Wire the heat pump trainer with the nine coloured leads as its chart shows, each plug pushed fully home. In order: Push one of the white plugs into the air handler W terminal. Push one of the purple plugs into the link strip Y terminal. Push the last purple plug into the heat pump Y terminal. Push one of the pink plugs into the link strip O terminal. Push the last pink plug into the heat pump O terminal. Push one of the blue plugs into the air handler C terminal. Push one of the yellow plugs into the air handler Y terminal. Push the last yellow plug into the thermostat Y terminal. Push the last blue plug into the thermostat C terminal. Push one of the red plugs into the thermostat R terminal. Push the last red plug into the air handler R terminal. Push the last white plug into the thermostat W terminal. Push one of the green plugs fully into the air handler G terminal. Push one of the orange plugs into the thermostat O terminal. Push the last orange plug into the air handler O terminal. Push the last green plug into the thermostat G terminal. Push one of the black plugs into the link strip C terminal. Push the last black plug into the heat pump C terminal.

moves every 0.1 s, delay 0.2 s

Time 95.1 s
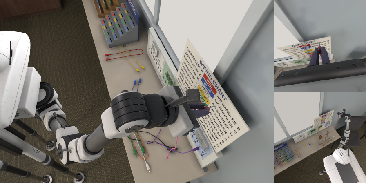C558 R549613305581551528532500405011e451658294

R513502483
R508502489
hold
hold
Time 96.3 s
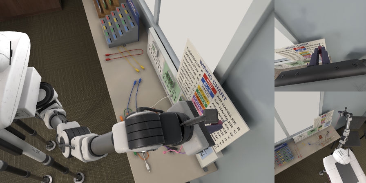C558 R555614297581551527532500405011e453654299

hold
hold
hold
hold
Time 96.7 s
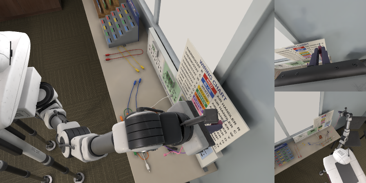C558 R555614297581551527532500405011e453654299

hold
hold
hold
hold
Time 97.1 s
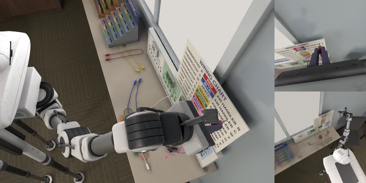C558 R555614297581551527532500405011e453654299

hold
hold
hold
hold
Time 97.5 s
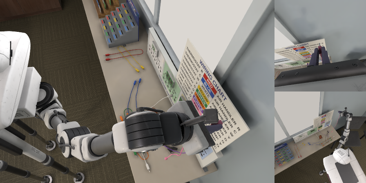C558 R555614297581551527532500405011e453654299

hold
hold
hold
hold
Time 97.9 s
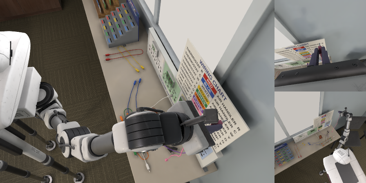C558 R555614297581551527532500405011e453654299

hold
hold
hold
hold
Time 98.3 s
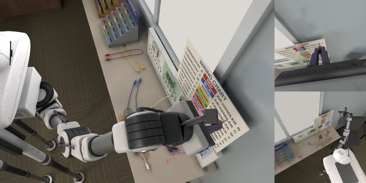C558 R555614297581551527532500405011e453654299

hold
hold
hold
hold
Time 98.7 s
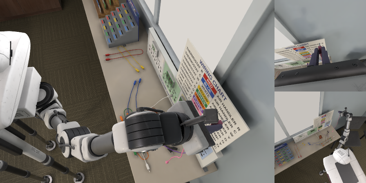C558 R555614297581551527532500405011e453654299

hold
hold
hold
hold
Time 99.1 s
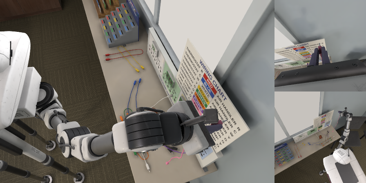C558 R555614297581551527532500405011e453654299

hold
hold
hold
hold
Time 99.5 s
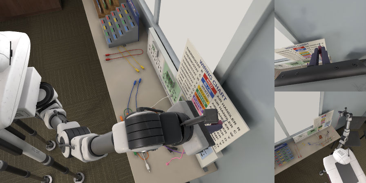C558 R555614297581551527532500405011e453654299

hold
hold
hold
hold
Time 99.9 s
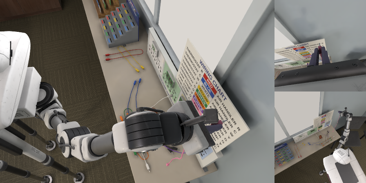C558 R555614297581551527532500405011e453654299

hold
hold
hold
hold
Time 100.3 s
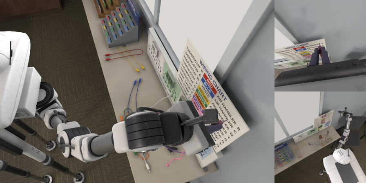C558 R555614297581551527532500405011e453654299

hold
hold
hold
hold
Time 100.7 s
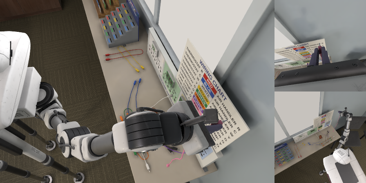C558 R555614297581551527532500405011e453654299

hold
hold
hold
hold
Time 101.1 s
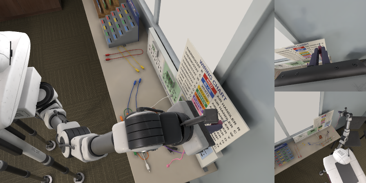C558 R555614297581551527532500405011e453654299

hold
R501504498499500501500
R502510496
R501516497500500501500e503516491
R499522500
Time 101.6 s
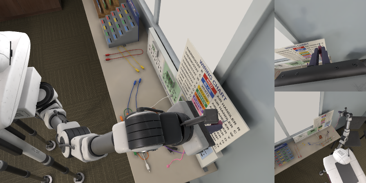C558 R555615297581552527532500405011e453654299

R496532508500499501500
R493539516499499502500
R489542525499500504500
R486541532499500504500
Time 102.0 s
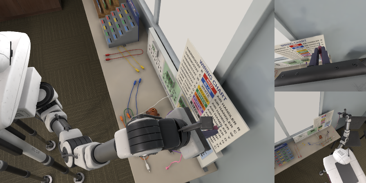C558 R555622297581552527532500405011e454665292

R485540535499499504500
R486541534499499505500e501531493
R488544532499499505500e500530494
R490546530499499505500e499529495
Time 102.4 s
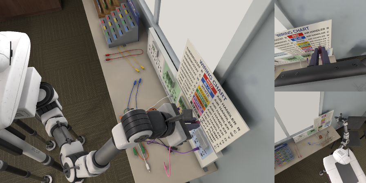C558 R549642310578557526532499405011e451681284

R491547527499500505500e498528496
R492548526498500506500e500527498
R493548526498500506500
R493548527499499505500
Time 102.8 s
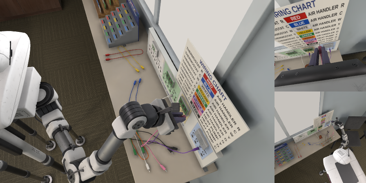C558 R544662323574562525532500405011e451695281

R495549526499499505500
R496548526499500504500
R497547526499500503500
R498547526
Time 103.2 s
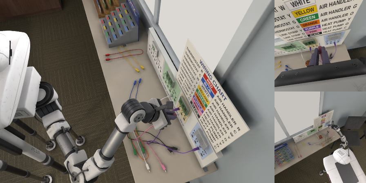C558 R541683335569568524532500405011e451706281

R501547526
R504547525
R507547525
R510547524e503530513
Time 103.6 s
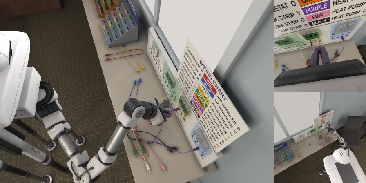C558 R541704346567570523532500405011e450718284

R514546521
R518546517
R520542513
R520538510
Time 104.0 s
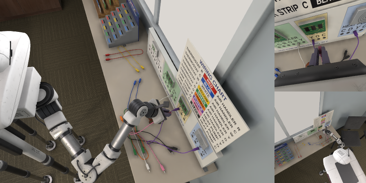C558 R545725357567570523532500405011e452730289

R518529507
R515520505
R510510503
R506503502
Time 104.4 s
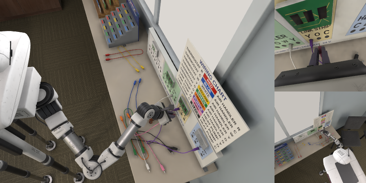C558 R554741361567570523532500405011e453738294

R503500501
hold
R501500500
hold
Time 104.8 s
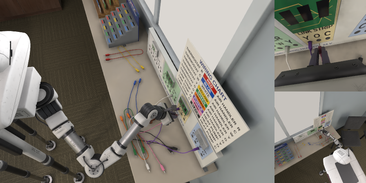C558 R557744363567570523532500405011e454738296

R500500500
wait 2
R502500501500501500500
R504500502
R506500502500501500500
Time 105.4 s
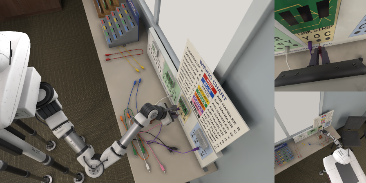C558 R557744362567570523532500405011e454738296

R507500502
R508500503
R509500504
R510500503
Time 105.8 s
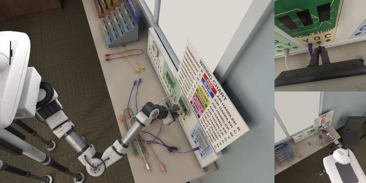C558 R560744363568570522531500405011e456737297

R511500504
R510500503
R508500502
R506500502
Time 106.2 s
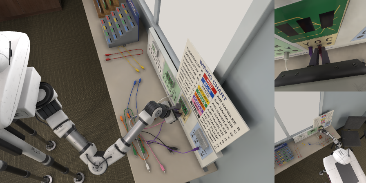C558 R562744364567571522531500405011e459736299

hold
hold
R504500501501500498517
R501500500
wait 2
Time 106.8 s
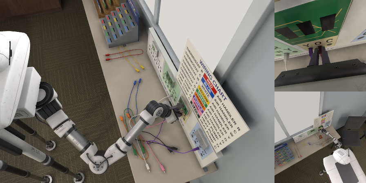C558 R563744365566571522531500405011e459736299

hold
hold
hold
hold
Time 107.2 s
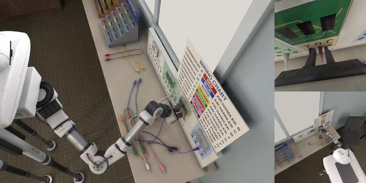C558 R563744365567570522531500405028e459736299

R497494499500500500504
R494487497500501500500
R492483491500504500500
R490483485500507500500
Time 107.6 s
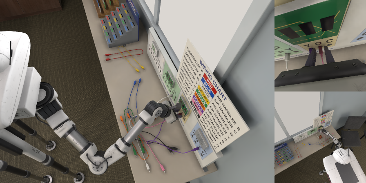C558 R562742364568570522531500405030e459736299

R489489478500512500500
R490496473500516500500
R490502470500518500500
R490503469500519501500
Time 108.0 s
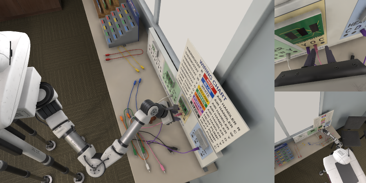C558 R558737357570570512517500401032e457734296

R490503469499519501500
R490504469499519500500
R489504468500519500500
R489504469500519500500e494495492
